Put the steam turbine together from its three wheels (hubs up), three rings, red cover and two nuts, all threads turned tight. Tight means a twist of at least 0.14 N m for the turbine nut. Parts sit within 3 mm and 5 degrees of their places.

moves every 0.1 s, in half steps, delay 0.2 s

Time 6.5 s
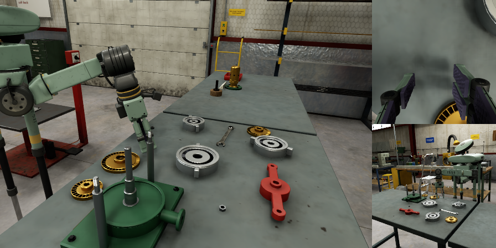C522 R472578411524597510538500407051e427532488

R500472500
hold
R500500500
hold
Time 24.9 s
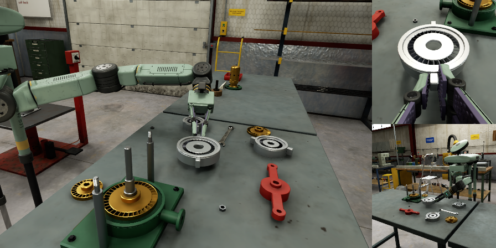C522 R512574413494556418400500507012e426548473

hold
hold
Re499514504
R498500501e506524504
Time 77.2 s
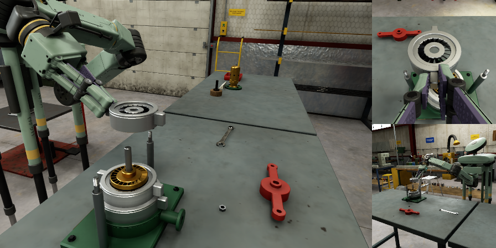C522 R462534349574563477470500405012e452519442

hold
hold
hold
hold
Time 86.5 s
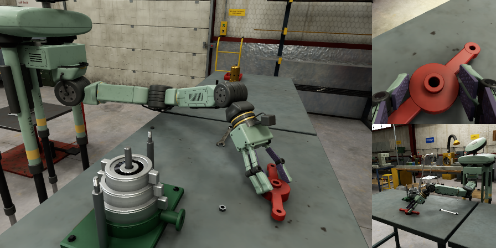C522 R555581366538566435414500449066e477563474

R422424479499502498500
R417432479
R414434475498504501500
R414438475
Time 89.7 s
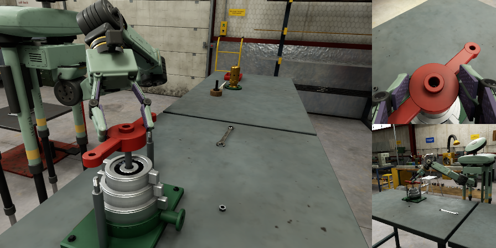C522 R476540343534566433411500455066e471538464

R501522502
R499516503
R496508501
R498504501
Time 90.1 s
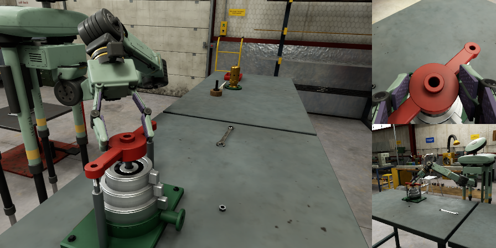C522 R476545343534566433411500455066e472541465

R499500503
hold
hold
hold
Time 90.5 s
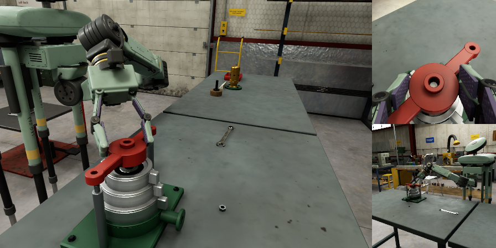C522 R476547343534566433411500455066e473541466

R501500502
R501506502
R501512502
R501512502
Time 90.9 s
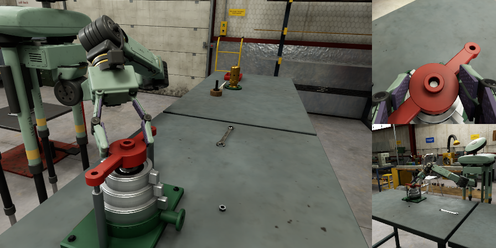C522 R476548343534566433411500455066e473542466

R501510502
R501506502
R500502500
R500502500
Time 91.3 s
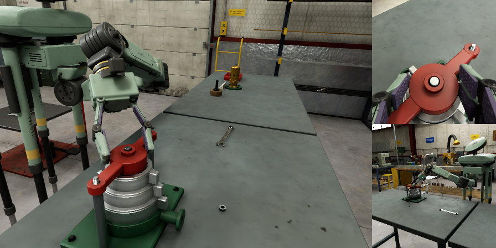C522 R476551343534566433411500455066e473543466

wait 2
R501500502
R500498500
R500496500
R499496498
R501496497499500498500
hold
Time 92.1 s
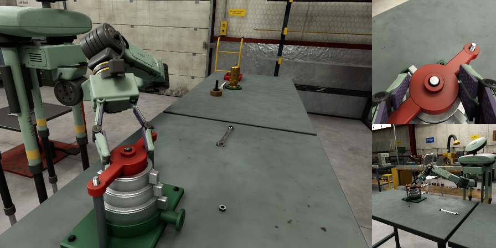C522 R476551343534566433411500455066e473544466

R502496499
R504496501
hold
R503496503
hold
R501496504
R499496504
R499496503
R497496503
R496496501
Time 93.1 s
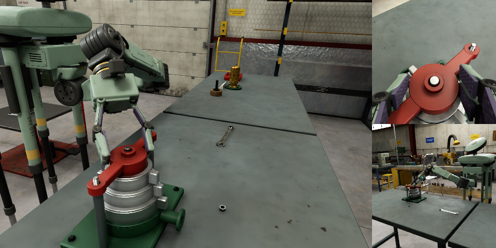C522 R476551343534565432411500455066e474544467

hold
R497496499
hold
R499496498
R500498500
R501498502
R501500502
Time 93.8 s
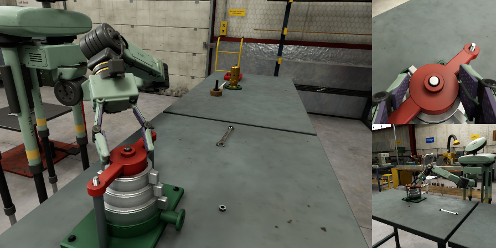C522 R476551343534565432411500455066e473543466

R501502502
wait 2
R501500502
R500498500
R499496498
R499496496
R501496497
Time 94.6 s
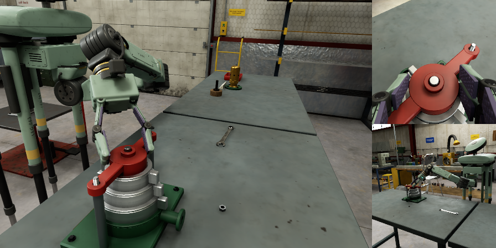C522 R476551343534565432411499455066e473544467

R503496497
R504496499
R504496501
R505496503
hold
R503496503
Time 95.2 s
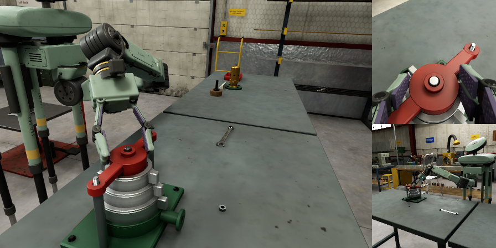C522 R476551343534565433411500455066e473544466

R502496506
R499496504
R497496505
R497496503
R496496501
hold
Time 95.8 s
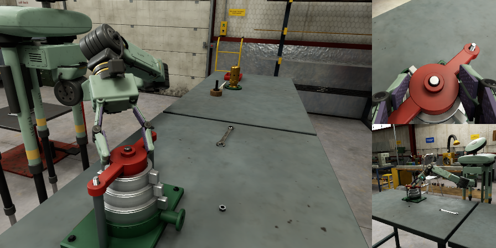C522 R476551343535565432411501455066e473543467

R497496499
hold
R499496498
R500496500
R501496502
hold
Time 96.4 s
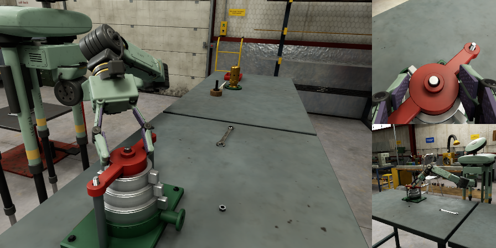C522 R476551343534566433411500455066e473543466

R501498502
hold
hold
hold
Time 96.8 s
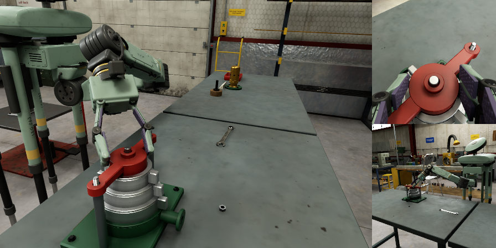C522 R476552343535565432411500455066e473544467

R501500502500500500511
hold
hold
R500502500
hold
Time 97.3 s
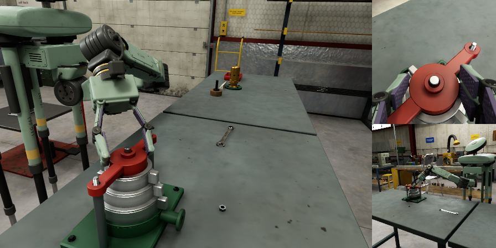C522 R476551343535565432411500455072e474544467

hold
R500486500
R500462500
R499446515
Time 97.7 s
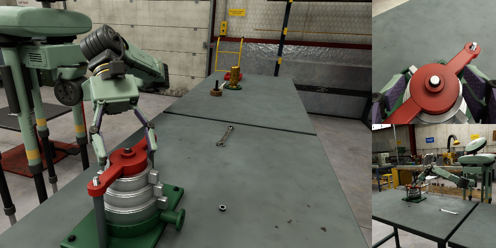C522 R476551343534565432411500455077e473543467

R497450541500498500500
R500470570500494500500
R496496592500490500500e510502570
R497516608502486499500e511512585
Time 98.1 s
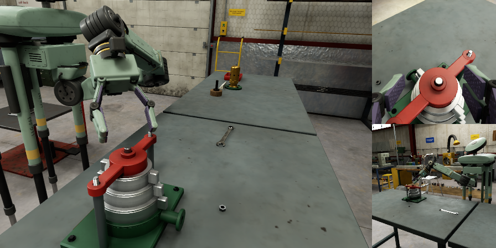C522 R476541351536565433412500453077e473539472

R499526612503482501500e508514588
R498528610506480504500
R496528609514480510500
R497530606520482517500
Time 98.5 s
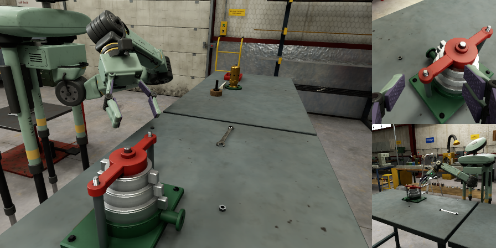C522 R475545374543566439418500443077e475541490

R496530602526482521500
R497532602526482523500
R496532602527482525500
R496534602528482527500e480478555
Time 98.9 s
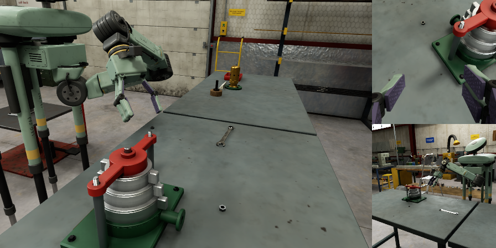C522 R474551396541580456426500432077e473540502

R494532599526482527500e477476558
R494532599524482528500e472476562
R494534599524482528500e468476563
R496536602524482530500e471490560
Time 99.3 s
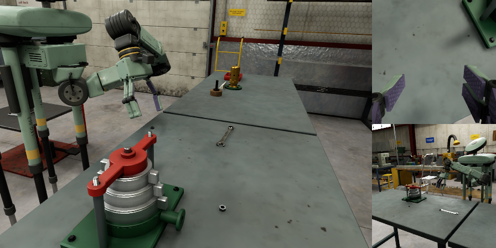C522 R473558417529593475436499424077e468536515

R495536601523482530500e469492559
R496538598520482529500e462490563
R495540601518484528500e462498563
R494540586513490521500e460498559
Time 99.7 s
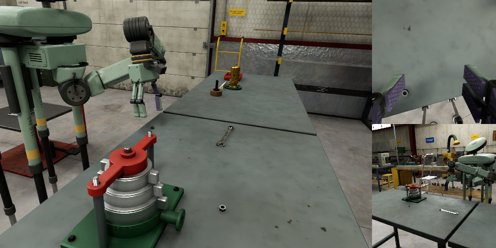C522 R472566439511599493446500416077e461534529

R496542560508496512500e465496547
R499532534504498505500e478500528
R500514513
hold
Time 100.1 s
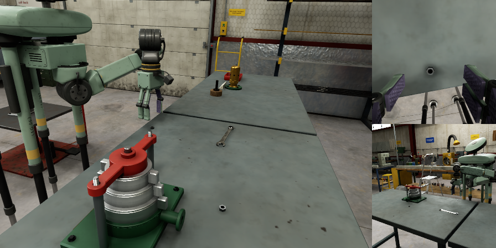C522 R472574453500600499450500413077e454534539

R500500500
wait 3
R500502500
hold
hold
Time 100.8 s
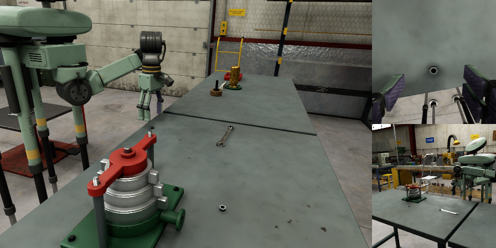C522 R472574453500600499451500413077e454534539

hold
R500510500500486500460
R500518500500470500460
R500524500501458502460
R500524500500452500460
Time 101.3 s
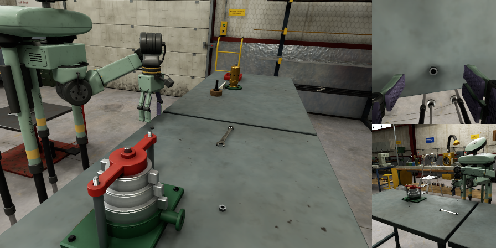C522 R472576453500600500460500408072e453534540

R501524502500454500462
R499520503500462500500
R500522500500476500500
R500522500500490500500
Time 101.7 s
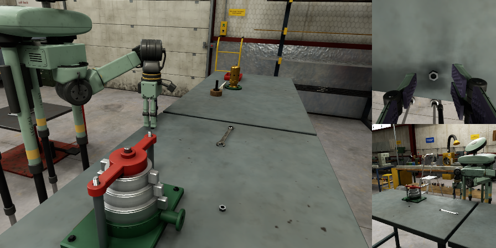C522 R472581453500600500491500400038e451531541

R500516500
hold
hold
hold
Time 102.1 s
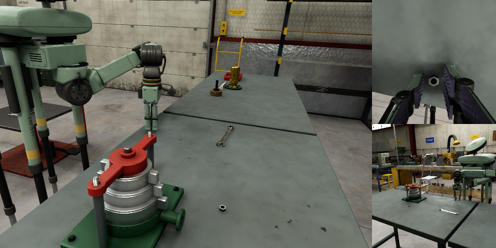C522 R472584453500600500496500400026e451531541

R500500500500500500474
hold
hold
hold
hold
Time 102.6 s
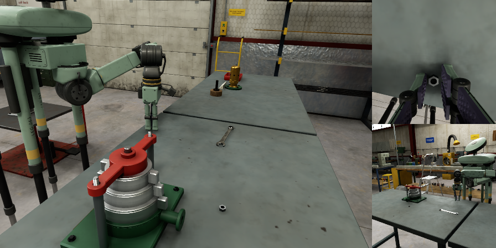C522 R472584453500600500496500400013e451531541

hold
hold
hold
R500488500
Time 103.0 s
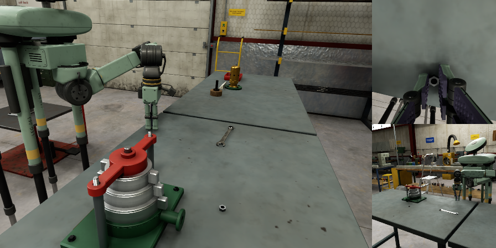C522 R472584453500600500496500400012e451531541

R500466500
R500450500
R500448500
R500462500
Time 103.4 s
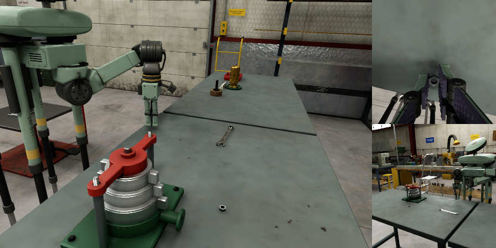C522 R472578453500600500496500400012e450529540

R500484500
hold
hold
hold
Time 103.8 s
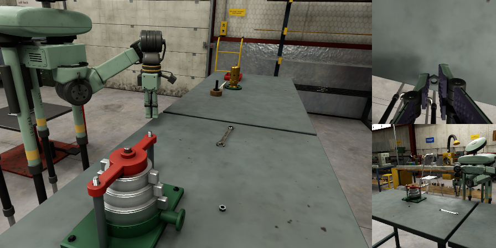C522 R472573453500600500496500400012e450527540

B502497500
B504491500
B508485500
B512479500
B515474500
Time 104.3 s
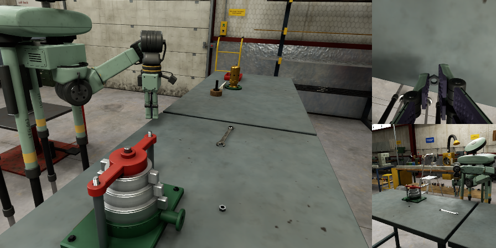C522 R472573450500600500496500400012e450527536

B517469500
B519465500
B521462500
B522460500
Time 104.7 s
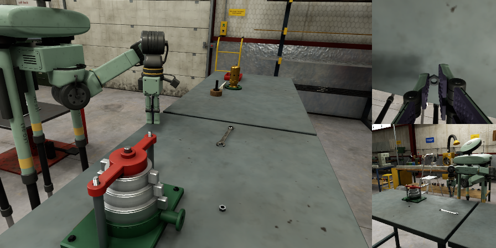C522 R475573435500600500496500400012e454527522

B523459500
B523458500
B523458500
B523458500
